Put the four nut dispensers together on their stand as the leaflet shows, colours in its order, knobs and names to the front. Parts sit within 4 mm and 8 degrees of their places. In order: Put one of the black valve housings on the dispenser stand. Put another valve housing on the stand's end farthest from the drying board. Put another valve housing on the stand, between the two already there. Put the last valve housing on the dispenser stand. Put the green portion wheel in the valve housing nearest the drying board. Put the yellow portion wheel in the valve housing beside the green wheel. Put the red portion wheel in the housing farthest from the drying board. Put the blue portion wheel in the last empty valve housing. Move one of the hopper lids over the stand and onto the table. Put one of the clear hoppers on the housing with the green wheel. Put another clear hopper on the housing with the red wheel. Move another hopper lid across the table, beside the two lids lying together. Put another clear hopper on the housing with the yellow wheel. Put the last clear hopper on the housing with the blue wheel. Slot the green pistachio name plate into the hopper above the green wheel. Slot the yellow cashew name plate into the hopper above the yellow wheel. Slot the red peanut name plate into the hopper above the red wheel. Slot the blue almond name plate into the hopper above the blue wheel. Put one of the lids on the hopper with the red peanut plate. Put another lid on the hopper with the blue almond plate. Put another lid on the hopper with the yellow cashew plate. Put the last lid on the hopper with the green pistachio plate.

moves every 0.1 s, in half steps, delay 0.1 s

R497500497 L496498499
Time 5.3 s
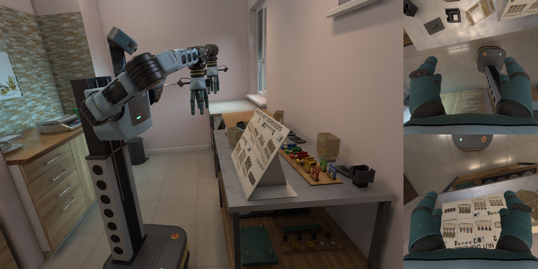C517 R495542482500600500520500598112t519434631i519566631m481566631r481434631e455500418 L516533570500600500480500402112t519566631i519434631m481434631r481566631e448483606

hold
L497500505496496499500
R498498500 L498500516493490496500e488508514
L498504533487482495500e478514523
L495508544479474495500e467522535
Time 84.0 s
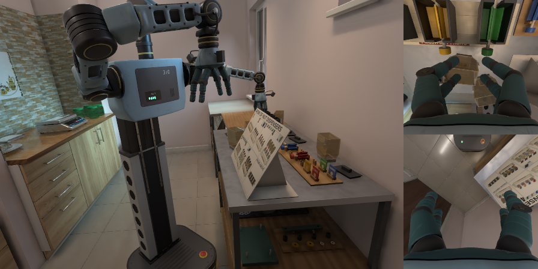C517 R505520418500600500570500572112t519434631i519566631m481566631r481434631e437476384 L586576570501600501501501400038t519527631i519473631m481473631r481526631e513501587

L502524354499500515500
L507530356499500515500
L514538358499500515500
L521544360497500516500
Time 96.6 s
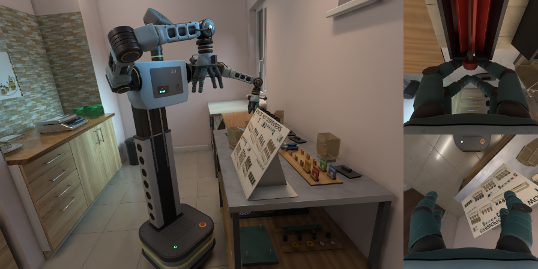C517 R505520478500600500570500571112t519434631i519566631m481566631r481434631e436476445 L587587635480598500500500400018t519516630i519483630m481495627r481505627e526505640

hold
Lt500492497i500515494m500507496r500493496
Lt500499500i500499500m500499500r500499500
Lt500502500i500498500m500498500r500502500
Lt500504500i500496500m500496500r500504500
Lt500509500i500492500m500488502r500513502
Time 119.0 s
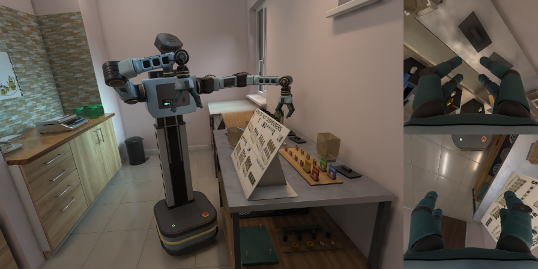C517 R478542500500600500593500537112t519434631i519566631m481566631r481434631e402498498 L632588593501600502573501432029t519523631i519477631m481477631r481523631e567527635

L537564504497418500500
L537564504499424499500
L537562504499432499500
L531552504500452497500
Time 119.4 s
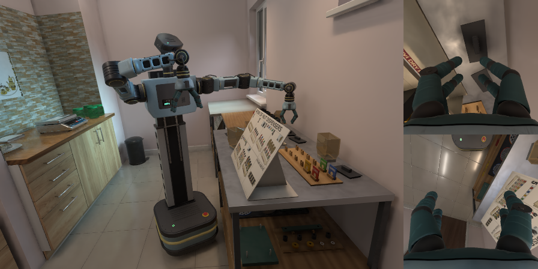C517 R478542500500600500593500537112t519434631i519566631m481566631r481434631e402498498 L639599593499600500596501471029t519523631i519477631m481477631r481523631e571528627

L524542502500472497500
L513524502
hold
hold
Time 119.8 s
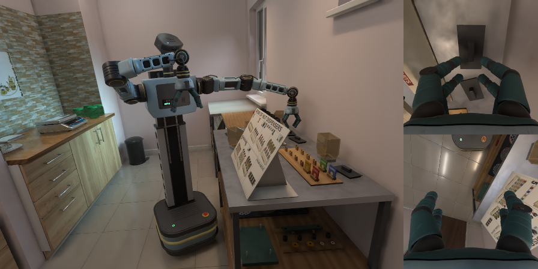C517 R478542500500600500593500537112t519434631i519566631m481566631r481434631e402498498 L643605593499600500599501487029t519523631i519477631m481477631r481523631e573531619

L499498501
hold
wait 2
L497508503
L496520504
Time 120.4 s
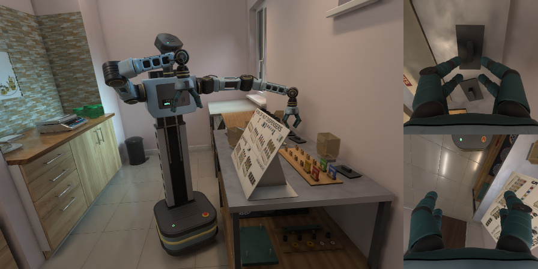C517 R478542500500600500593500537112t519434631i519566631m481566631r481434631e402498498 L643605593500600500599500487029t519523631i519477631m481477631r481523631e573531619

L496536504
L494544503497500500500t500494500i500505500m500505500r500495500
L494542503t500488500i500512500m500512500r500489500
L497534503r500489500
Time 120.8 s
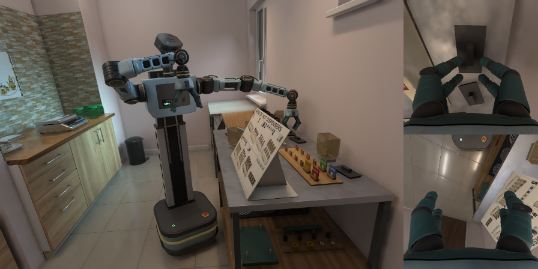C517 R478542500500600500593500537112t519434631i519566631m481566631r481434631e402498498 L643611594500600500599500487028t519522631i519478631m481478631r481522631e573532617

Lt500497499i500505499m500505499r500495499
L497508500t500492496i500512495m500512495r500488495
Lt500487494i500521490m500519491r500481491
Lt500484492i500524487m500522488r500478488
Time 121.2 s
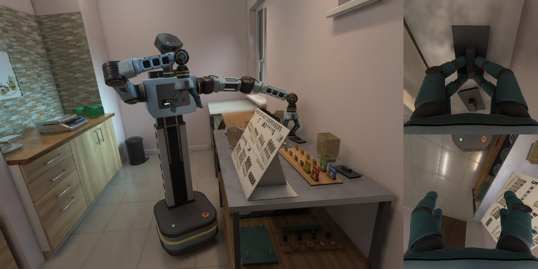C517 R478542500500600500593500537112t519434631i519566631m481566631r481434631e402498498 L643615594500600499599500487011t519513630i519486631m481489630r481512630e573534615

Lt500484493i500524488r500483491
Lt500484493i500525487m500517491r500483491
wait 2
R497494503 L496494501m500517490
R497482503e503484500 L496482501e502482496
R497464503e503466500 L496464501e502466496
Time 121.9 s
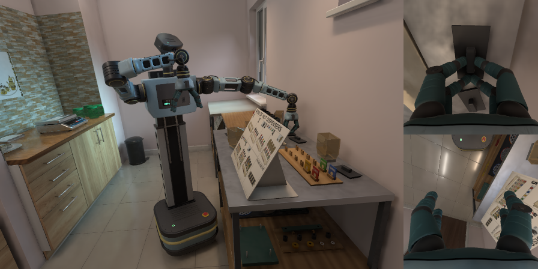C517 R478542500500600500593500537112t519434631i519566631m481566631r481434631e402498498 L643615594500600499599500487008t519512630i519488630m481495628r481506628e573534615

R496446501e503450500 L496444501e502450496
R496434501e504442502 L496430501e500442500
R496434501e504442502 L496430501e500442500
R499440501e504444502 L497436500e500444497
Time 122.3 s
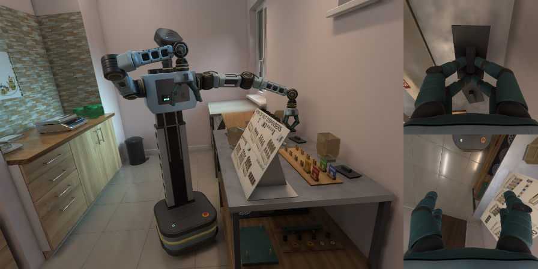C517 R478533500500600500593500537112t519434631i519566631m481566631r481434631e402492498 L643606594500600499599500487008t519512630i519488630m481495628r481506628e573527616

R499446501e504446502 L497442500e500448494
R499448501e504448502 L499446501e500450494
R496454501e503452500 L496454501e502454493
R496470501e503462497 L496468501e500464489
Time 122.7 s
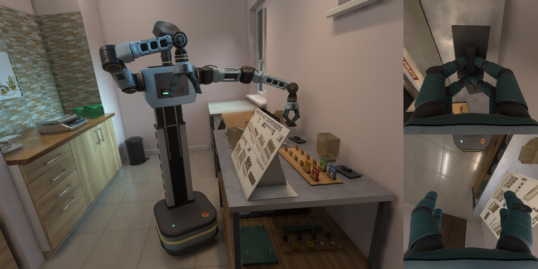C517 R479524500500600500593500537112t519434631i519566631m481566631r481434631e403482498 L643597594500600499599500487008t519512630i519488630m481495628r481506628e573517616

hold
hold
hold
hold
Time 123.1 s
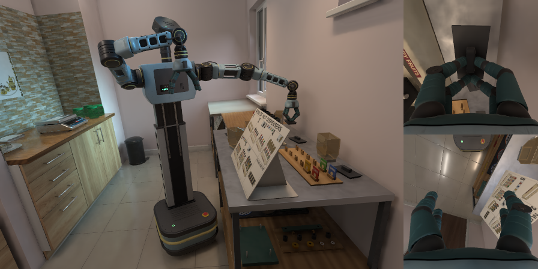C517 R478522500500600500593500537112t519434631i519566631m481566631r481434631e402478498 L643595594500600499599500487008t519512630i519488630m481495628r481506628e574513615

hold
L490484504
L483470508501498499500
L467444512
L451422518500498500500
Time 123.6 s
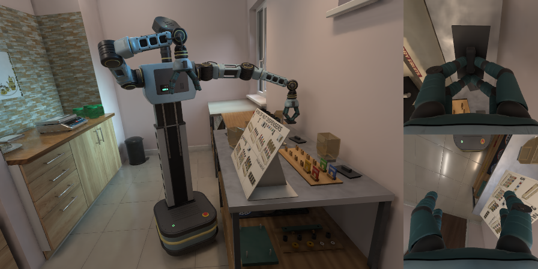C517 R479522500500600500593500537112t519434631i519566631m481566631r481434631e402478498 L642593594500600499599500487008t519512630i519488630m481495628r481506628e573512618

L433402522500498500500
L418394527
L404396526500496500500
L393406529
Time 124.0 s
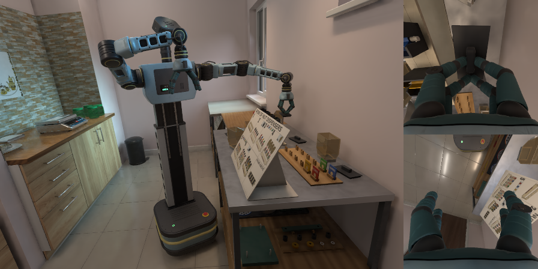C517 R478522500500600500593500537112t519434631i519566631m481566631r481434631e402478498 L633579597501600500599499489008t519512630i519488630m481495628r481506628e567506634

L379424528500494503500e427482592
L370442531e420488588
L362464530500494503500
L357484529
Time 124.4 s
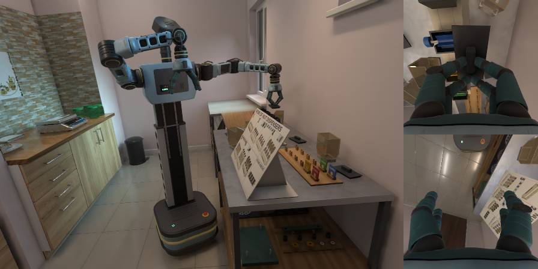C517 R478522500500600500593500537112t519434631i519566631m481566631r481434631e402478498 L615566601502600500600498491008t519512630i519488630m481495628r481506628e555503651

L356508527500494503500
L360528526e409490555
L367552525500494503500e416494542
L378572521e428500531
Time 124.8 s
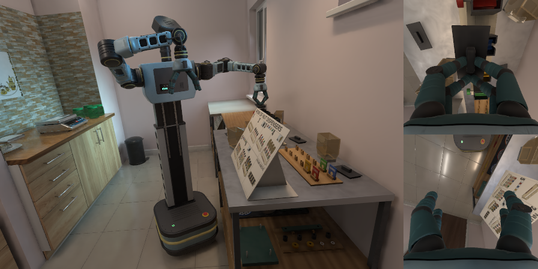C517 R478522500500600500593500537112t519434631i519566631m481566631r481434631e402477497 L592566606503600500600497494008t519512630i519488630m481495628r481506628e540500662

L396594515500494503500e454498518
L416610507e491476503
L443624498499496501500e541468476
L462630492499496501500e568480467
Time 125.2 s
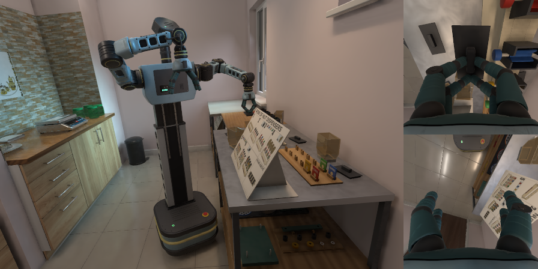C517 R478521500500600500593500537112t519434631i519566631m481566631r481434631e403478498 L575580609503600500600497497008t519512630i519488630m481495628r481506628e531499666

L479630487e579512462
L489618483e578536458
L495590486e561534465
L498562489e542526475
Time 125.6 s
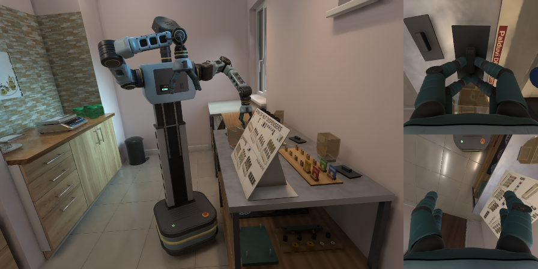C517 R479522500500600500593500537112t519434631i519566631m481566631r481434631e403478498 L571602607502600500600498499008t519512630i519488630m481495628r481506628e543499660

L497532494
L497514497
hold
hold
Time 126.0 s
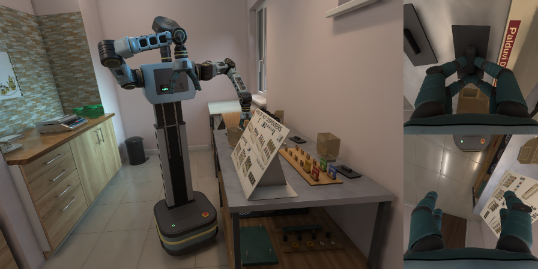C517 R478522500500600500593500537112t519434631i519566631m481566631r481434631e402477498 L571610605502600500600498499008t519512630i519488630m481495628r481506628e548502657

hold
L499500501
L497504500
L497508500i500526486
L497512500
L499514501
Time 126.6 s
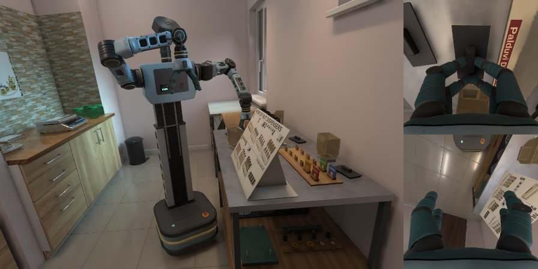C517 R478522500500600500593500537112t519434631i519566631m481566631r481434631e403477498 L571611605502600500600498499008t519512630i519488630m481495628r481506628e549503657

L497514503
L499512501499500501500
L497512500
L497510500
